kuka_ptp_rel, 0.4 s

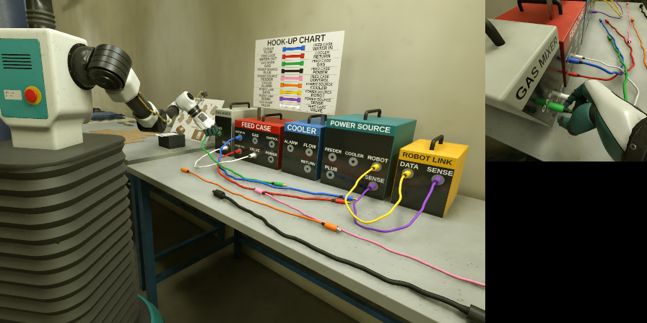R joints 54 -3 49 -41 -93 138, 659 -330 113, 55 -19 -81, -57 -79 -21, 7, tips 15 31 124, 15 64 125, 7 43 72, -10 40 63, -21 39 58. Torso joints 319. Base. Camera -733 -669 377, 95 13 -28, 14 -99 3

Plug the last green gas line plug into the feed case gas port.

PTP_REL {A1 -1.16, A2 -0.37, A3 4.72, A4 -0.47, A5 -2.49, A6 -2.93}
GRIP(12.4)
SET_index({index_x 0.4, index_y -1.7, index_z 0.0})
SET_ring({ring_x -0.4, ring_y -0.2, ring_z 2.2})
